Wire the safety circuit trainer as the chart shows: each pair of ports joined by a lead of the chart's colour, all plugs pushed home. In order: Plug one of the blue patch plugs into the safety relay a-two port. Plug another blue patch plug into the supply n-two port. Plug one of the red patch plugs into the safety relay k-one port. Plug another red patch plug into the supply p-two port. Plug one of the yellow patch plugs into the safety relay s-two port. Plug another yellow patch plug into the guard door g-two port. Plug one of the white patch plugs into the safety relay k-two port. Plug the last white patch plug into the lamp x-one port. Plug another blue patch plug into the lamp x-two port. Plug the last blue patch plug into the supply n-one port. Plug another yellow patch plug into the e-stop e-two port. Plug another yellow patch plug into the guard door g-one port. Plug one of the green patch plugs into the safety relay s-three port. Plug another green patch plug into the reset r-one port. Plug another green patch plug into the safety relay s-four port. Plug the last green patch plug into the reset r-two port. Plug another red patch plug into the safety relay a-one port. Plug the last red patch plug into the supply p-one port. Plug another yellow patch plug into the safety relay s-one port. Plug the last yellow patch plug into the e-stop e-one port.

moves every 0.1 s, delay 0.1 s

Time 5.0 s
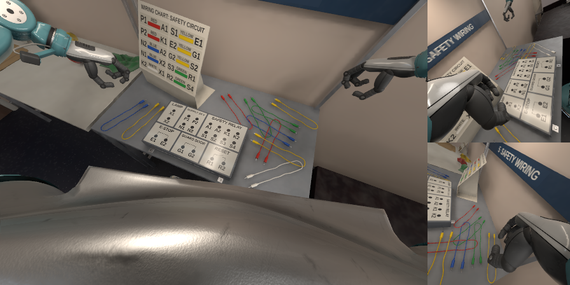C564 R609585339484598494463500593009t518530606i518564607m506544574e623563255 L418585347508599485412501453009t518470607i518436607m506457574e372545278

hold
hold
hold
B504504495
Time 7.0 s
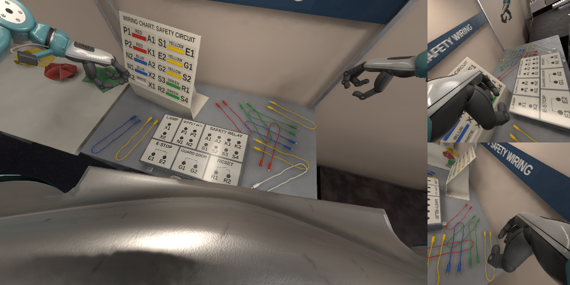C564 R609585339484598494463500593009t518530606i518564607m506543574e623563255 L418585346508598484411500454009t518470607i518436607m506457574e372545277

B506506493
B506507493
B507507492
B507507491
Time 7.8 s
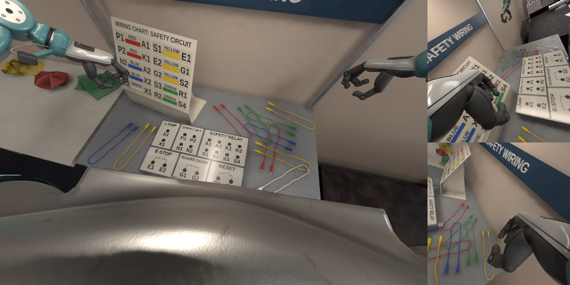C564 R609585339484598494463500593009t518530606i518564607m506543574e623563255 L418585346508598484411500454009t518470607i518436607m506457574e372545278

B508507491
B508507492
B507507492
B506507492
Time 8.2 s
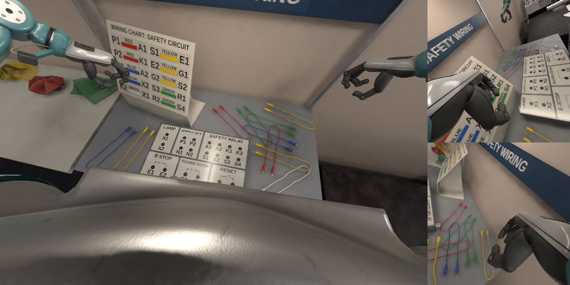C564 R609585339484598494463500593009t518530606i518564607m506543574e623563255 L418585346508598484411500454009t518470607i518436607m506457574e372545277

B506507492
B506507493
B506506493
B506505493
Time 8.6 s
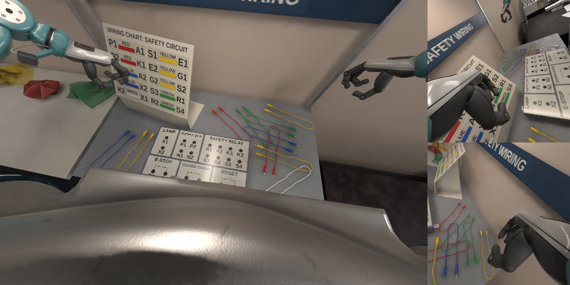C564 R609585339484598494463500593009t518530606i518564607m506543574e623563255 L418585346508598484411500454009t518470607i518436607m506457574e372545277

B505505494
B504505495
B504504496
B504503496
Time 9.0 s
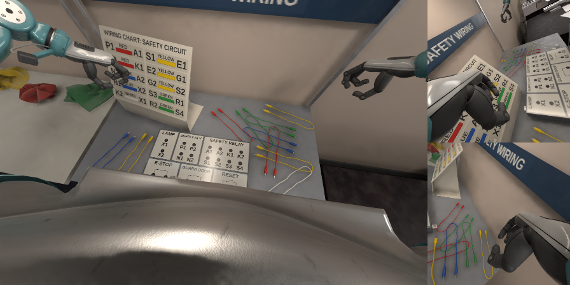C564 R609585339484598494463500593009t518530606i518564607m506543574e623563255 L418585346508598484411500454009t518470607i518436607m506457574e372545278

B503503497
B502502497
B501502498
hold
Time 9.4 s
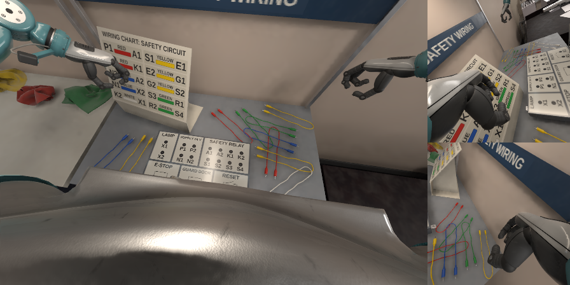C564 R609585339484598494463500593009t518530606i518564607m506543574e623563255 L418585346508598484411500454009t518470607i518436607m506457574e372545278

hold
hold
hold
hold
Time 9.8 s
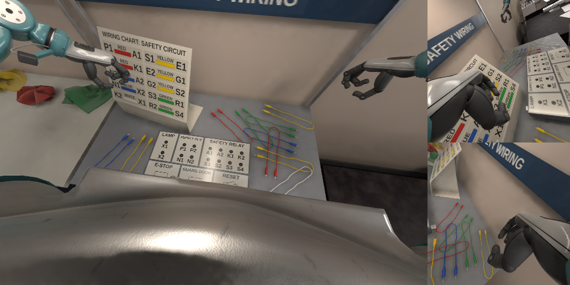C564 R609585339484598494463500593009t518530606i518564607m506543574e623563255 L418585346508598484411500454009t518470607i518436607m506457574e372545278

hold
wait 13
R500503500e500504500 L500503500e501506500
R500511500e500512501 L500511500e502518501
R500520500e500521501 L500520500e502528501
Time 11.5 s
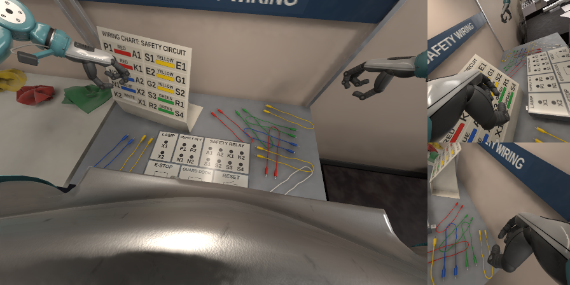C564 R609585339484598494463500593009t518530606i518564607m506543574e623562255 L418585346508598484411500454009t518470607i518436607m506457574e372545278

R500525501e500525501 L500525501e502532501
R500527501e500526500 L500527501e502533501
R500525500e500524500 L500525500e502531501
R500520499e501521500 L500520499e501528501
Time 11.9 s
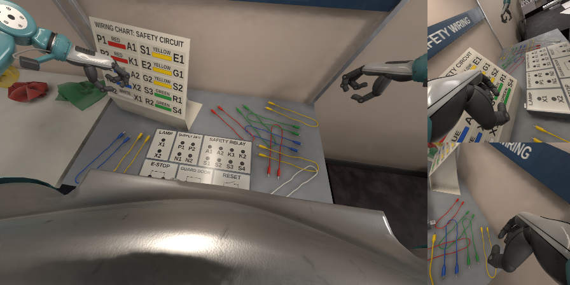C564 R609587338484598493463500593009t518530606i518564607m506543574e622563253 L418587344508598484411500454009t518470607i518436607m506457574e373549276

R500514499e502519501 L500514499e501525502
Re502513502 Le501520502
hold
hold
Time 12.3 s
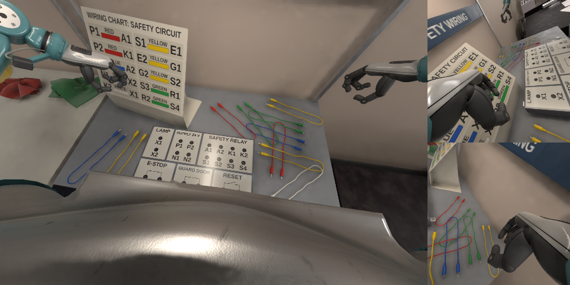C564 R609585336484598494463500593009t518530606i518564607m506543574e623564251 L418585342508598484411500454009t518470607i518436607m506457574e373552275

hold
hold
R500512504500502500500
R501524507500505499500
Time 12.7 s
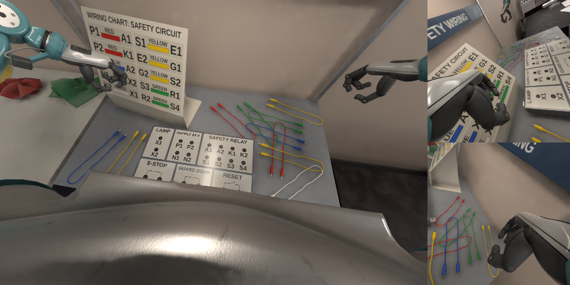C564 R609585336484598494463500593009t518530606i518564607m506543574e623564252 L418585343508598484411500454009t518470607i518436607m506457574e373553275

R501534508501510498500
R501539510501514496500
R501542511501515496500
R501543511501516496500
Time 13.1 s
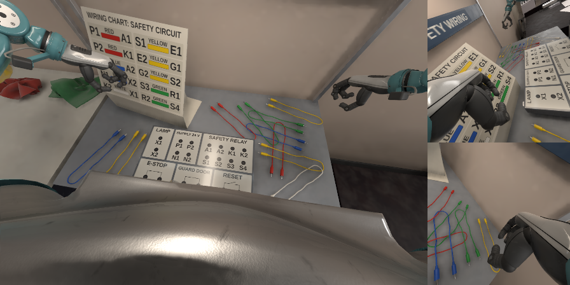C564 R609600340487599497478500598009t518530606i518564607m506543574e621569250 L418585343508598484411500454009t518470607i518436607m506457574e373553275

R501543511501516496500
R501543511501516495500
R502543510500516495500
R501543510500517495500
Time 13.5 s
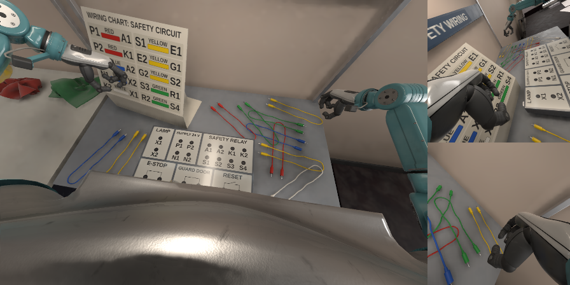C564 R610618345492600500502500600009t518530606i518564607m506543574e616577249 L418585343508598484411500454009t518470607i518436607m506457574e373553275

R501543510500517495500
R501541509500516496500
R501532507500512497500
R500522504500508497500
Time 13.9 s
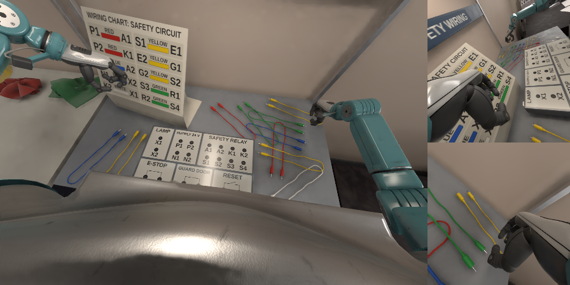C564 R611636348498600500525500597009t518530606i518564607m506543574e608585252 L418585343508598484411500454009t518470607i518436607m506457574e373553275

R500511502500504498500
R500505501
R500501501500501500500
R500500500
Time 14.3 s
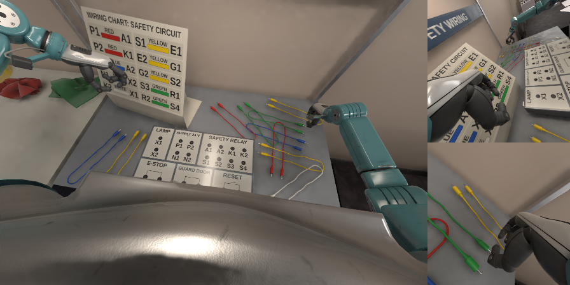C564 R611640349500600500530500595009t518530606i518564607m506543574e604587254 L418585343508598484411500454009t518470607i518436607m506457574e373553275

hold
hold
R504504499
R507508499
R508511498500501500500
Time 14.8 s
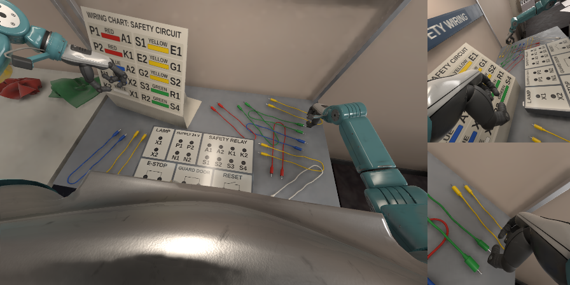C564 R611641349500600500530500595009t518530606i518564607m506543574e604587254 L418585343508598484411500454009t518470607i518436607m506457574e373553275

R507513499
R505515499
R502515500
R497512501
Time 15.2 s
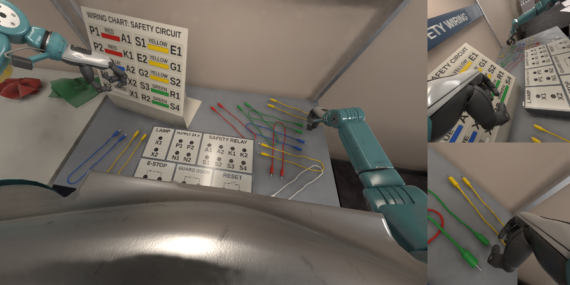C564 R615646349500600500531500595009t518530606i518564607m506543574e603588254 L418585343508598484411500454009t518470607i518436607m506457574e373553275

R493508502
R491504503
R490502504
R491500503
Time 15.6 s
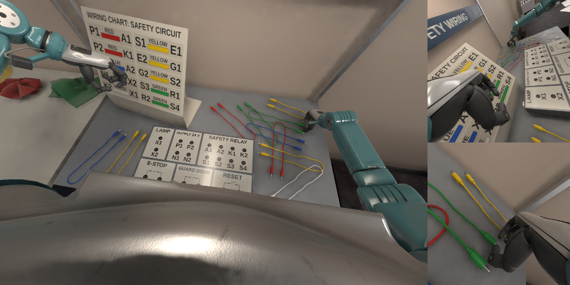C564 R612650349500600500531500595009t518530606i518564607m506543574e601589255 L418585343508598484411500454009t518470607i518436607m506457574e373553275

R494500502
hold
hold
hold
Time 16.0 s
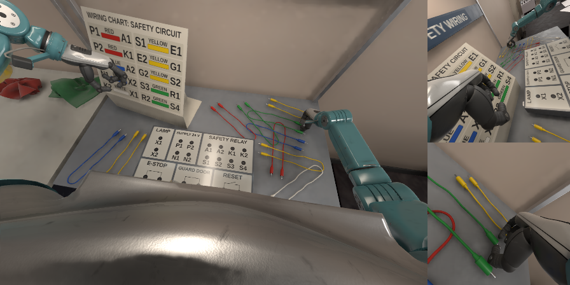C564 R610650350500600500531500595009t518530606i518564607m506543574e599589256 L418585343508598484411500454009t518470607i518436607m506457574e373553275

R500500500
hold
Rt500501500 Lt500501500
Rt500505500i500495500 L506499499i500499501
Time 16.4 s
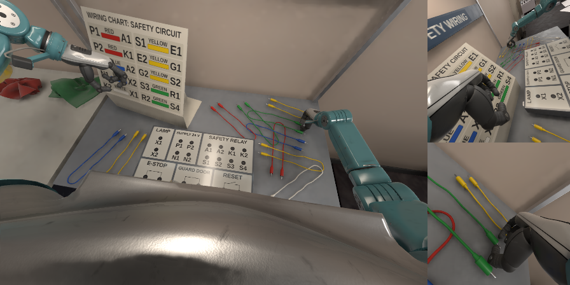C564 R610650350500600500531500595009t518530606i518564607m506543574e599589256 L418585343508598484411500454009t518470607i518436607m506457574e373553275

R500501500 L516499498500501499500
L526499497500502498500i500499500
R500501500t500502500i501495500 L532499495500502498500
Ri501495500 L536500495500502498500
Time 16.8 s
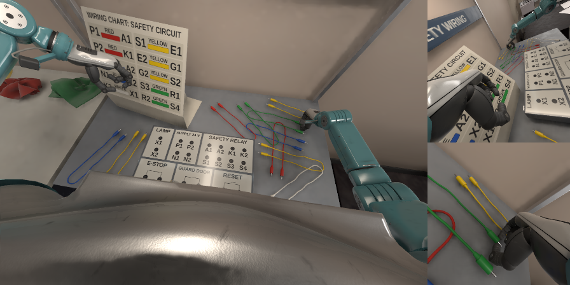C564 R610650350500600500531500595003t518534607i518560608m506543574e599589256 L424584342509598484410501456011t518471607i518435608m506457574e374555277

Rt500497500i500499500 L539501494500502497500
R499497500t500500499i500499499m500500499 L541501494499502497500
R498492499t500502498i500498498m500500497 L541501494499502497500
R496487497500500503500t501504498i501496498 L541501494500502497500
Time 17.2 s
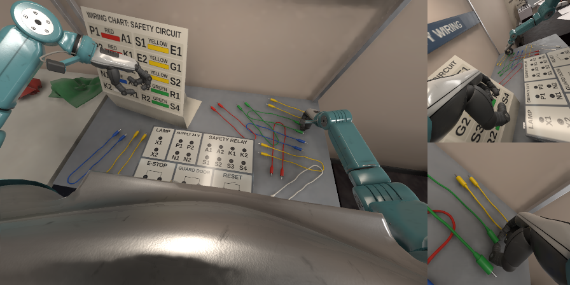C564 R609650350500600500531500595002t518533606i519557608m506543574e599590256 L440585339512598483409504458011t518471607i518435608m506457574e378559281

R493484495500498507500t500503499m500500497 L541502494500503497500
R488481492500496511500i500498499m500500497 L541502494500503497500
R483479489500496515500t500502500i500499500m500500497 L541502494500502497500
R479478488500495517500t500501501i500500502m500500504 L541502493499502497500
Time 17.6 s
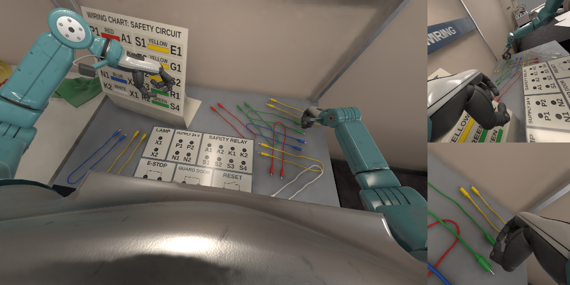C564 R606643348491600500528502596000t518537605i519554606m507544570e603589253 L458585337515597482408507462011t518471607i518435608m506457574e385565287

R483484490499496513500t500503501i500498502 L531502495
R491493495499498507500t500503501i500497501 L515501498500501499500
Rt500504501i500497500
Rt500504501
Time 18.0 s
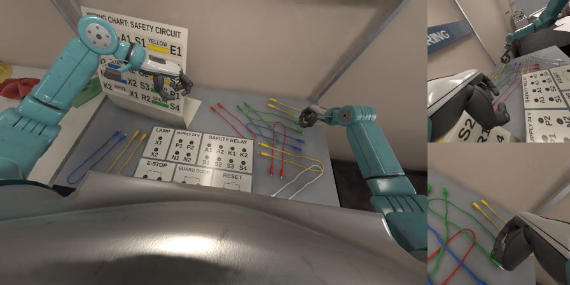C564 R598637344473596499523507597000t518539606i519553608m507543574e605588249 L471586335517597481407509464011t518471607i518435608m506457574e392569291

R500500500t500501499i500498499 L500500500
Rt500501498i501497498m500500499
R502495495500501499500t500499499i500499499
R504488488500502497500t500495501i499506500
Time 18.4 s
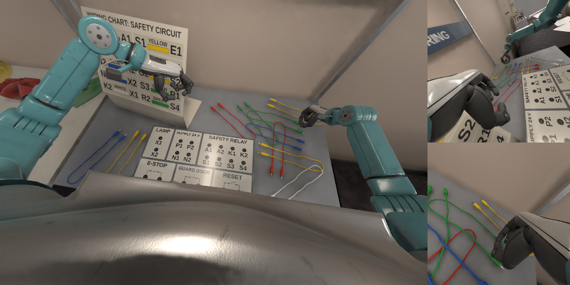C564 R598637344473596499523508597000t518540606i519552608m507543574e605588249 L471586335517597481407510464011t518471607i518435608m506457574e392569291

R508491479500504493500t500491501i498511500m500500501
R510499472500507489500t500490502i499511500
R511507468500508487500t500493501
R511511469499509487500t500497499
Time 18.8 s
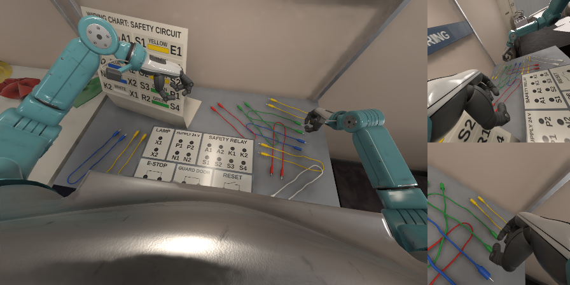C564 R602634336483598500530505595004t518532607i518561608m507543574e609587240 L471586335517597481407510464011t518471607i518435608m506457574e392569291

R508513478499507489500
R505513487499505492500
R502509494499503496500
R500504498
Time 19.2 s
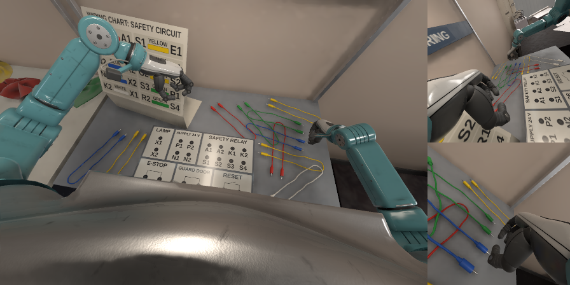C564 R606639326499600501540500592009t517530606i518564608m507543574e608589231 L471586335517597481407510464011t518471607i518435608m506457574e392569291

R500501500
hold
hold
R505509499
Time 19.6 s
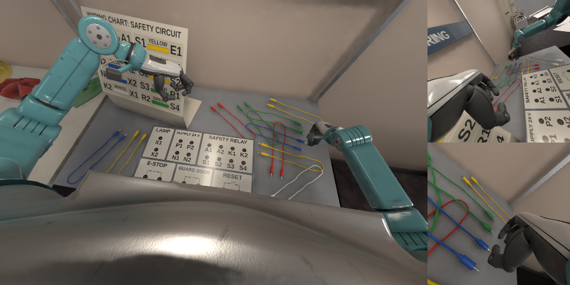C564 R606640326500600500541500591009t517530606i518564608m507543574e607590231 L471586335517597481407510464011t518471607i518435608m506457574e392569291

R509518498
R509521498500499499500
R506518499
R503514499500500500500
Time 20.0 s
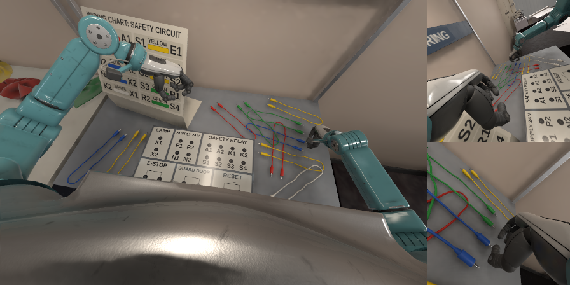C564 R609647325500600500540500592009t517530606i518564608m507543574e607590230 L471586335517597481407510464011t518471607i518435608m506457574e392569291

R501511499
R500507500
R500505500
hold
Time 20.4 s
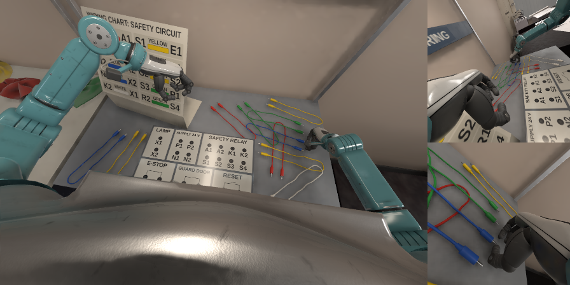C564 R610651325500600500540500592008t517530606i518563607m507543574e605591231 L471586335517597481407510464011t518471607i518435608m506457574e392569291

Ri499501501
hold
Ri499502501
hold
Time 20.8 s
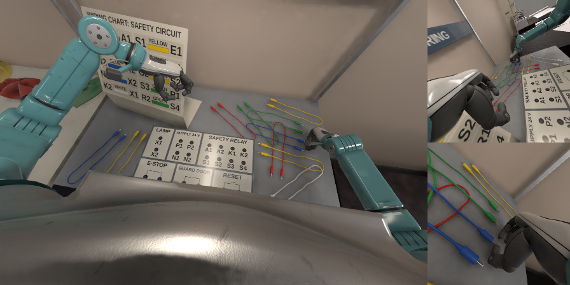C564 R610651325500600500540500592008t517530606i518563607m507543574e605592231 L471586335517597481407510464011t518471607i518435608m506457574e392569291

Rt500500501
R500501500
R500499500i499502502
R499498501i499502502
